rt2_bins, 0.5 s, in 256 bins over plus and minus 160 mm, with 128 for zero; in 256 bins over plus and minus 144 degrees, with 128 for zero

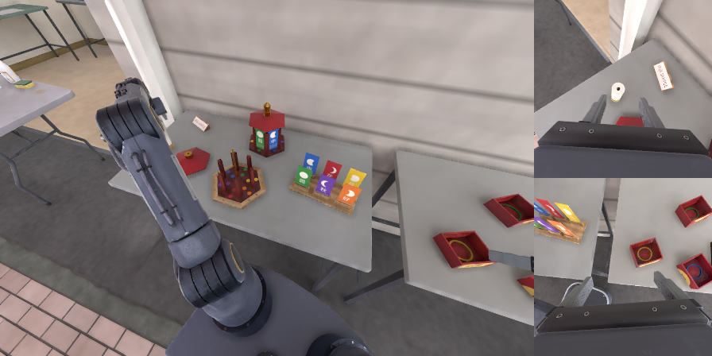R 409 -327 279, 46 20 -86, 41 -91 0, 110. L 371 818 192, 33 49 -81, 88 -47 7, 58. Camera 35 43 674, 53 34 -78, 55 -84 0

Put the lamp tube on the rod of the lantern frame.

0 128 128 128 128 128 128 0 130 134 118 130 130 127 121
